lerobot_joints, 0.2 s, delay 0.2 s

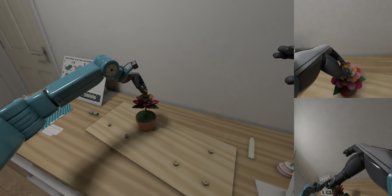R joints 39 43 7 126 75 -50 76, 502 -211 457, 26 97 -3, 94 -24 23, 96, tips 15 -12 123, 21 106 124, 4 106 125. L joints 85 34 -61 76 66 -58 60, 689 148 242, 9 -57 -82, -99 -17 1, 6, tips 15 -31 124, 16 -59 126, 7 -45 63. Torso joints 274. Base. Camera 168 20 549, 82 19 -54, 22 -97 0
{"right_j1.pos": 38.9, "right_j2.pos": 42.8, "right_j3.pos": 6.7, "right_j4.pos": 125.7, "right_j5.pos": 74.5, "right_j6.pos": -49.5, "right_j7.pos": 76.1, "right_grip.pos": 100, "right_thumb_x.pos": 15.0, "right_thumb_y.pos": -11.9, "right_thumb_z.pos": 123.1, "right_index_x.pos": 21.2, "right_index_y.pos": 105.6, "right_index_z.pos": 124.3, "right_middle_x.pos": 4.0, "right_middle_y.pos": 106.2, "right_middle_z.pos": 125.3, "left_j1.pos": 84.6, "left_j2.pos": 34.5, "left_j3.pos": -61.1, "left_j4.pos": 76.4, "left_j5.pos": 65.5, "left_j6.pos": -58.4, "left_j7.pos": 59.6, "left_grip.pos": 6, "left_thumb_x.pos": 15.0, "left_thumb_y.pos": -31.2, "left_thumb_z.pos": 124.0, "left_index_x.pos": 15.7, "left_index_y.pos": -58.6, "left_index_z.pos": 125.7, "left_middle_x.pos": 6.5, "left_middle_y.pos": -45.1, "left_middle_z.pos": 62.7, "t1.pos": 274.3, "forward.pos": 0.0, "left.pos": 0.0, "turn_left.pos": 0.0}

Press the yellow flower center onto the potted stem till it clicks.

{"right_j1.pos": 38.9, "right_j2.pos": 42.8, "right_j3.pos": 6.8, "right_j4.pos": 125.7, "right_j5.pos": 74.5, "right_j6.pos": -49.5, "right_j7.pos": 76.1, "right_grip.pos": 100, "right_thumb_x.pos": 15.0, "right_thumb_y.pos": -11.9, "right_thumb_z.pos": 123.1, "right_index_x.pos": 21.2, "right_index_y.pos": 105.6, "right_index_z.pos": 124.3, "right_middle_x.pos": 4.0, "right_middle_y.pos": 106.1, "right_middle_z.pos": 125.3, "left_j1.pos": 83.6, "left_j2.pos": 34.6, "left_j3.pos": -61.3, "left_j4.pos": 76.6, "left_j5.pos": 65.0, "left_j6.pos": -57.6, "left_j7.pos": 59.7, "left_grip.pos": 0, "left_thumb_x.pos": 16.2, "left_thumb_y.pos": -43.8, "left_thumb_z.pos": 120.2, "left_index_x.pos": 17.8, "left_index_y.pos": -45.7, "left_index_z.pos": 120.4, "left_middle_x.pos": 6.5, "left_middle_y.pos": -45.1, "left_middle_z.pos": 62.6, "t1.pos": 274.3, "forward.pos": 0.0, "left.pos": 0.1, "turn_left.pos": 0.0}
